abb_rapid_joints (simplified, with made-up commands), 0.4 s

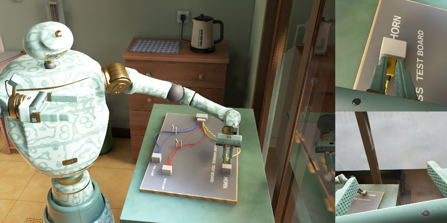R joints 78 33 -38 126 -121 59 -2, 429 5 554, 35 93 -7, 93 -35 10, 110. L joints -19 60 25 52 -82 85 -126, 314 646 52, 62 -43 -65, -58 -82 -1, 14. Torso joints 335. Base. Camera 1304 -90 1043, -78 35 -52, 41 91 0
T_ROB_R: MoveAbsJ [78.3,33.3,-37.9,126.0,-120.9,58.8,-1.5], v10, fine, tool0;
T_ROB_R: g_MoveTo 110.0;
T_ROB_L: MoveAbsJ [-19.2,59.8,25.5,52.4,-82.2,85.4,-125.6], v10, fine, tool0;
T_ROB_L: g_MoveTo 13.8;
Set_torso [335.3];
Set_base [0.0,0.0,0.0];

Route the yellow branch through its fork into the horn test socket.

T_ROB_L: MoveAbsJ [-19.3,59.6,25.7,52.2,-82.0,85.6,-126.3], v10, fine, tool0;
T_ROB_L: g_MoveTo 36.8;
Set_base [-0.1,0.1,0.0];
